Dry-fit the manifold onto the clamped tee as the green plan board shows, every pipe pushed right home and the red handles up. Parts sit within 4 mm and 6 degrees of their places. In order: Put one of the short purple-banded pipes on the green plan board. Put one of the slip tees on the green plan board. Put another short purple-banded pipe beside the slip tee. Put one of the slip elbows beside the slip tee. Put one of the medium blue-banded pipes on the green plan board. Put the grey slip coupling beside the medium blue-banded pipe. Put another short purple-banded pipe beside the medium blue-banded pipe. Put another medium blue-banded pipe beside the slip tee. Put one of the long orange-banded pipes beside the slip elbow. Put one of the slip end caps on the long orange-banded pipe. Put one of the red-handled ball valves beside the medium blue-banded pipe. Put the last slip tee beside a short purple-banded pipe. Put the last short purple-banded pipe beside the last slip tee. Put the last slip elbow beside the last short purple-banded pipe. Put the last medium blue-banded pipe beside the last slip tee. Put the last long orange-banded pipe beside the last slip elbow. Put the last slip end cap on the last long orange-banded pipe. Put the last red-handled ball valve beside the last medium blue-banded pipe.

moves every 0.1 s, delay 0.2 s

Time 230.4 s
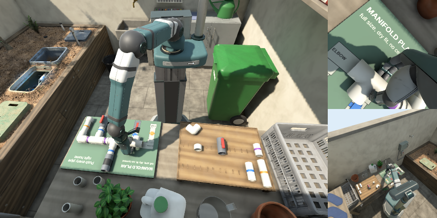C552 R449703340505580560493560421035t515520624i523570625m506570625e470574380

R499500501
hold
hold
R497500502500499500500
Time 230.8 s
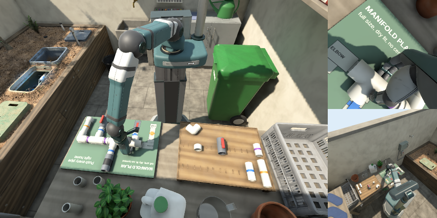C552 R448703341505580560493560420035t515521624i523570625m506570625e470574381

R494499503
R493499503500499500500
R493500502
R494500501
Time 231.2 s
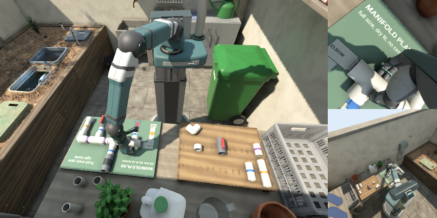C552 R447703341505580560494560420035t514521624i523571625m506570625e469574381

R494500501
R495500501
R497500501
hold
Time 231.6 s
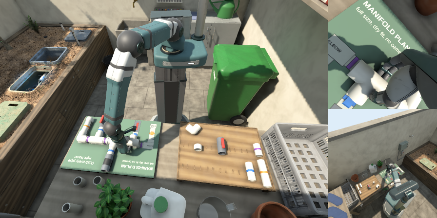C552 R444703342504580560494560420035t514521624i523571625m506570625e468574382

R497500500
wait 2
R499500500t499510498i500496499m500495498
Rt500503500i500499500m500498500
R499499500t500499500i500501500m500501500
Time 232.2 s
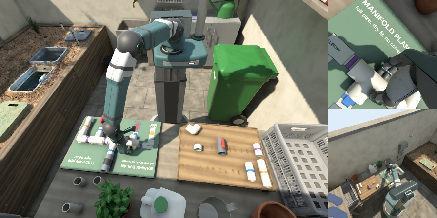C552 R444703342504580560494560420035t515521624i524571625m506571625e468575382

R499498500t500497500i500503500m500503500
R499498500t500495500i500505500m500505500
R499497499t499495500i500506500m500507500
R500494497t500497500i500503500m500504500
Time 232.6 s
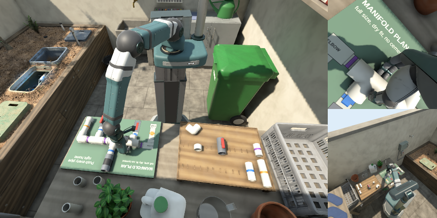C552 R444702342504580560494560420039t516519625i524573625m507573626e468574382

R500491494
R498487493
R496484494
R492482497
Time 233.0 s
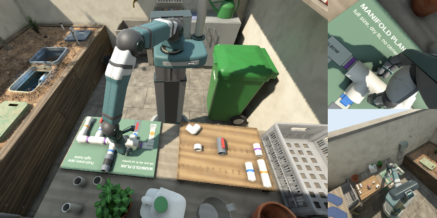C552 R444699340504580560494560420047t515516625i524577625m507578626e468573382

R490483499
R493489500
hold
hold
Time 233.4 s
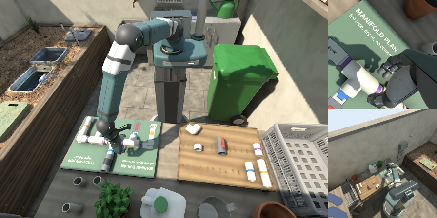C552 R440693339504580560494560420047t516516625i524577625m507578626e468570383

hold
R510499500500502500500t500505500i500496501m500494500
R523497500500504500500
R538494499500506500500t500502500i499500500m500499500
R550492498500508500500t500506499i499497499m500498499
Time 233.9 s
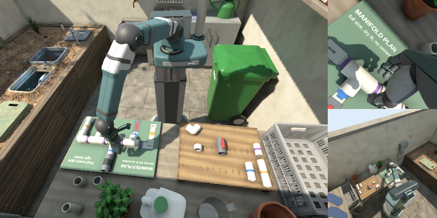C552 R441692339505580560493560420046t516516625i524577625m507577626e468569383

R559491498500512500500t499502500i500498500m500499500
R564491499500514500500
R566491499500516500500
R566490499500517500500t500499500
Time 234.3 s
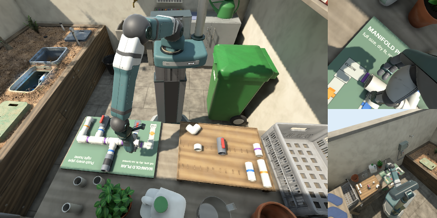C552 R461689338512580559484560422036t516522624i523573625m507573625e478561382

R565490499501519500500
R565490499501520500500
R565491500500520500500
R565491500500521500500
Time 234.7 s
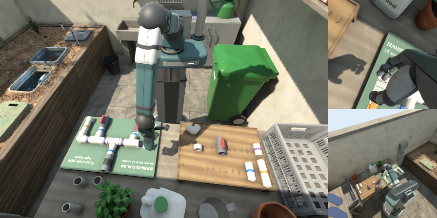C552 R489685338526580554466560428036t515521624i524572626m507572626e493553381

R566490500500522500500
R566490499500522500500
R565491499500522500500
R565491500500522500500
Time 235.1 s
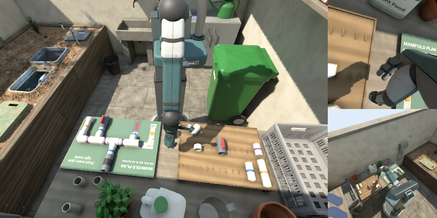C552 R517681338541580544446560441036t515521624i524572626m507572626e509548382

R566490500500522500500
R566490500500522500500
R566490500500521500500
R566490500500520500500
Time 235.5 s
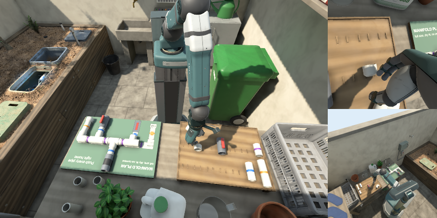C552 R546677337553580529430560461036t515521624i524572626m507572626e525545386

R566490500500520500500
R567491500500519500500
R567491500500517500500
R567491499500516500500
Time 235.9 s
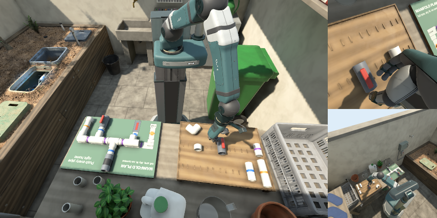C552 R574673337559580513422560483036t515521624i524572626m507572626e540546390

R565493499500514500500
R562497499499512500500
R553505500499509500500
R540513500499506500500
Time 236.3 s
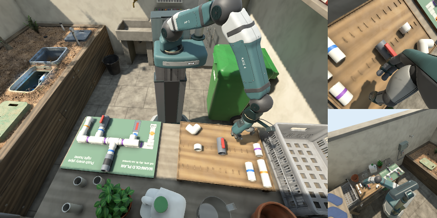C552 R602670336560580499420560502036t515521624i524572626m507572626e554552394

R523517499
R509517499500501500500
R501511499
R499504500
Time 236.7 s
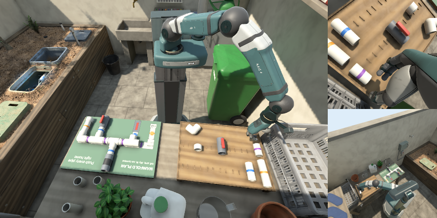C552 R619674336559580494420560509036t515521624i524572626m507572626e563563394

R499500500499500499500
hold
hold
R499514496
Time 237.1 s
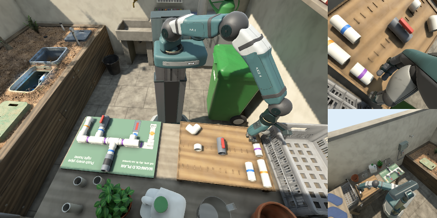C552 R620677336560580493421560509036t515521624i524572626m507572626e564566394

R500527492
R500532492
R500527494
R501520497
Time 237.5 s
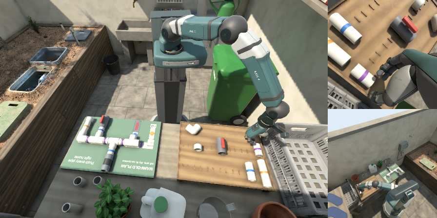C552 R620682335560580493421560509036t515521624i524572626m507572626e564570392

R502515499
R504510499500501500500
R505506499500503500500
R505502499500506500500
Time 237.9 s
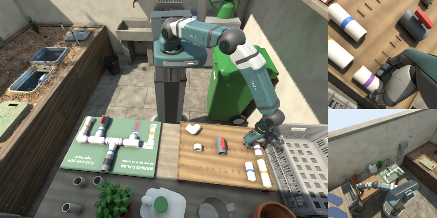C552 R620692333560580493421560509036t515521624i524572626m507572626e565579391

R505501499500508500500
R504502500500506500500
Ri500500499
R501502500
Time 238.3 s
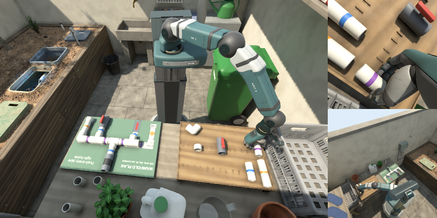C552 R622693332559580489422560515036t515521624i524572626m507572626e566582391

hold
R501502500m499501500
hold
hold
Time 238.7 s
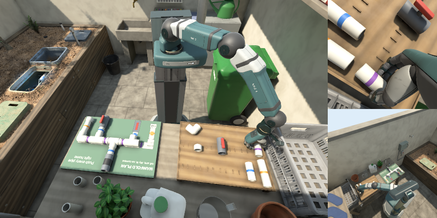C552 R623693332559580487422560517036t515521624i524572625m507572625e566583391

hold
hold
Rt500504500i500498500m500497500
Rt500505500i500496500m500496500
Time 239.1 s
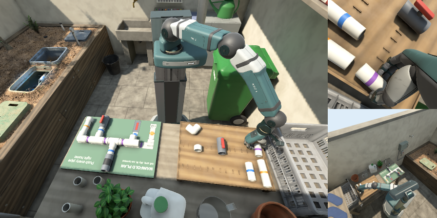C552 R623693332559580488422560517036t515521624i524572625m506572625e566583391

Rt500505500m500495500
Rt500505500i500499500m500495500
Rt500505499m500499499
Rt501513497i499496499m500496498
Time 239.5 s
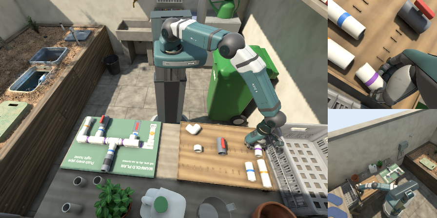C552 R623694332559580488422560517030t515524625i524570625m506569625e567583391

Rt502519494i499492498m500492496
Ri499491498
R500499500t502518495i499490498m499490497
hold
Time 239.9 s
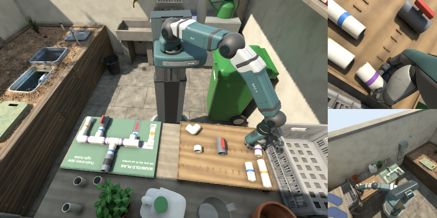C552 R623694332559580487422560517028t515527624i524570625m507568625e567583391

R500498500t501518495
R500498500
hold
hold
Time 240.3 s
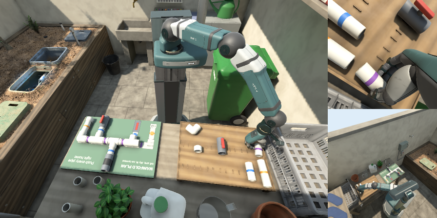C552 R623693332559580487422560517027t515526624i524570625m506568625e567583391

R499489500
R498478500500501500500
R492465501500503500500
R483459502500505500500
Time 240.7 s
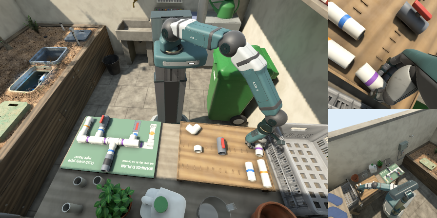C552 R623690332559580487422560517027t515526624i524569625m506568625e566581391

R466463503500508500500
R450473504500510500500
R440486505500513500500
R436496506501515500500
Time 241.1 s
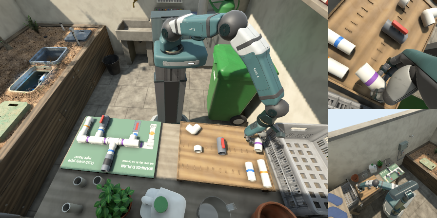C552 R613675333558580482424560524027t515526624i524569625m506568625e562565393

R436502506501516501500
R437503506501516500500
R437504507500517500500
R436504507500519500500
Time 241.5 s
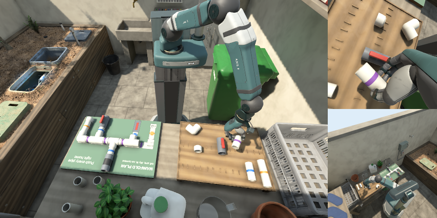C552 R586674335552580470431560539027t515526624i524569625m506568625e550550393

R437504506501520500500
R437504506501520500500
R438504506501519500500
R438503506501519500500
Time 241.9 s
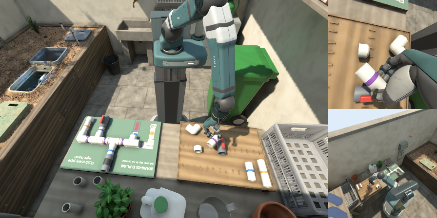C552 R559675337542580457444561556027t515526624i524569625m506568625e538543391

R437503505500520500500
R438503505500520500500
R438504506500519500500
R438504506500518500500
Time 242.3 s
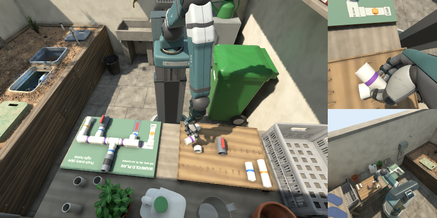C552 R532677338529580447462560570027t515526624i524569625m506568625e525540390

R437504506500518500500
R437504505500517500500
R439508505501515500500
R440513504500514500500
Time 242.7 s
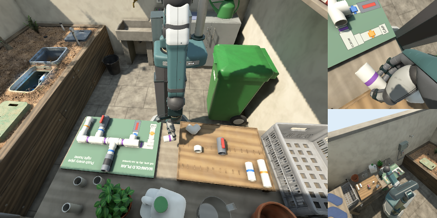C552 R506678340514580441481561577027t515526624i524569625m506568625e510539388

R447524503500513500500
R456533503500511500500
R471538502500507500500
R485537501500504500500
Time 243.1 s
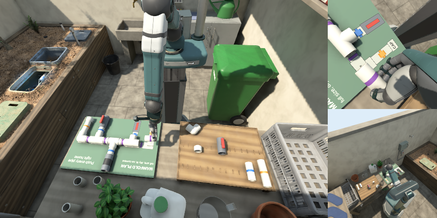C552 R482686342503580440497560580027t515526624i524569625m506568625e495544386

R495529500
R499520501
R500510501
hold
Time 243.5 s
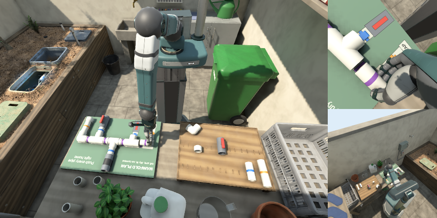C552 R475699342499580440501560580027t515526624i524569625m506568625e488556380

R500500500
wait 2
R497502500
R494504500
R493504500
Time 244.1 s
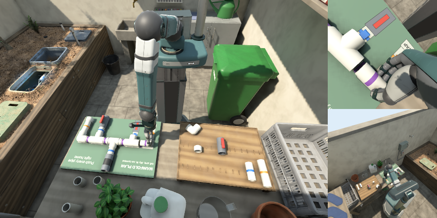C552 R475701342499580440501560580027t515526624i524569625m506568625e488559379

R494502500
R496500501
R497499501
R497499501
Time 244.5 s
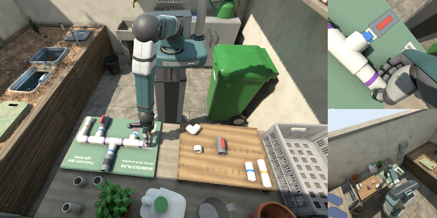C552 R473703342499580440501560580027t515526624i524569625m506568625e486560379

R498499501
R499500502
R499502501
hold
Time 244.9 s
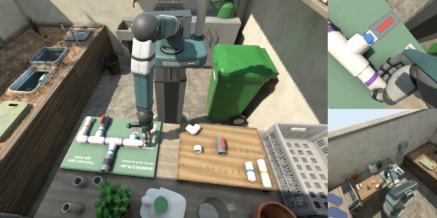C552 R472702343499580440501560580027t515526624i524569625m506568625e485560380

R499502498
R499501498
R499499498
R499498499
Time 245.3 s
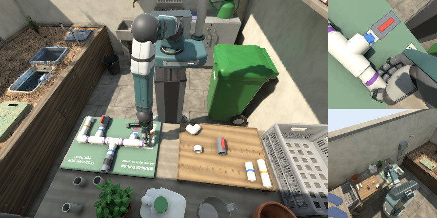C552 R471703343499580440501560580027t515526624i524569625m506568625e485560379

R499498500
R499499502
R499500502t500518495m500491497
hold
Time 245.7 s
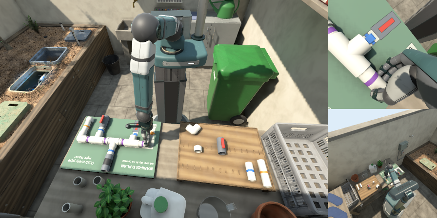C552 R471702342499580440501560580027t515526624i524569625m506568625e484560379

hold
hold
R497500500
R494501501500501500500
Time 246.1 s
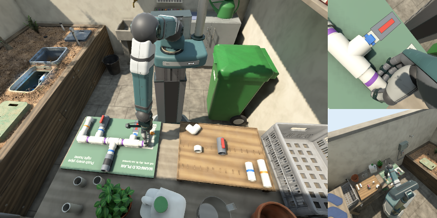C552 R471703343499580440501560580027t514526624i524569625m506568625e484560380

R493501502
R493500501
R495500501t503518496
R497500501
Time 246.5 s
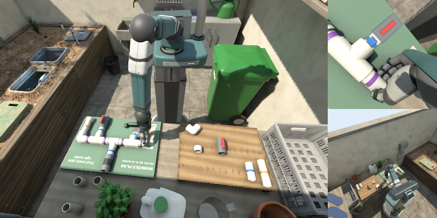C552 R468703343499580440502560580027t513526624i524569625m506568625e483561380

R497500500
R497500500
hold
R498500500
